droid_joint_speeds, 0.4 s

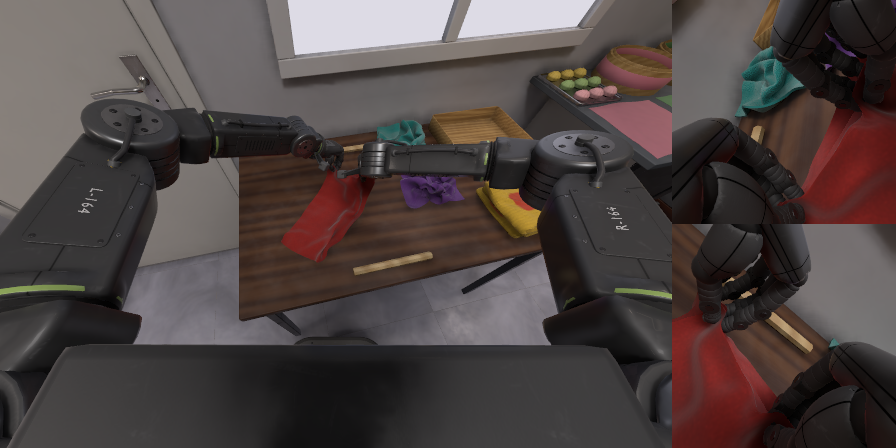R joints 84 28 -107 94 39 -62 84, 595 -80 838, 7 -4 -100, 100 3 7, 0, tips 13 37 103, 17 47 105, 4 46 105, -10 41 102, -23 42 92. L joints 91 16 -119 70 90 -23 14, 639 6 838, 8 -3 -100, -70 71 -8, 0, tips 13 -35 103, 18 -46 105, 4 -46 105, -10 -41 103, -23 -42 92. Torso joints 683. Base. Head 0 58. Camera 124 0 1338, 53 0 -85, 0 -100 0

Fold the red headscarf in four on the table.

[0.02, 0.01, 0.01, 0.08, -0.02, -0.06, 0.04, 1.00, 0.000, 0.000, 0.000, 0.000, 0.000, 0.000, 0.000, 0.000, 0.000, 0.000, 0.000, 0.000, 0.000, 0.000, 0.000, 0.08, 0.06, -0.06, 0.16, -0.19, 0.07, 0.23, 1.00, 0.000, 0.000, 0.000, 0.000, 0.000, 0.000, -0.001, 0.002, -0.001, 0.000, 0.002, 0.000, 0.000, 0.000, 0.000, 0.000, 0.000, 0.000, 0.000, 0.00, 0.00]
